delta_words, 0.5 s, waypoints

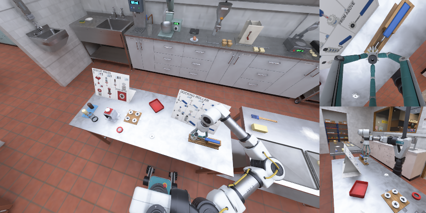R 286 825 288, 0 100 0, -22 0 -98, 38, tips 0 -25 199, 22 13 200, -22 13 200. Camera 952, 0 83 55, 100 1 0

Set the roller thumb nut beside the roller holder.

R away 1 cw 70 close 1t500500500i500500500m500501500
